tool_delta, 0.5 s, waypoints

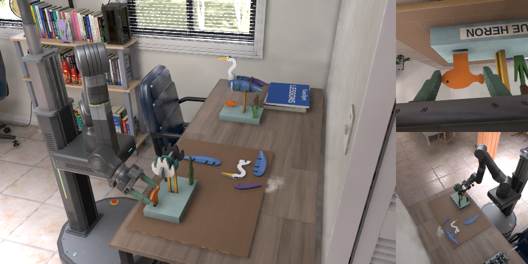R -193 865 999, 81 53 -26, 31 0 95, 70. Base. Camera 952, -1 52 86, 100 3 0

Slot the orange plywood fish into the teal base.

R506500503500499500490 B500500500
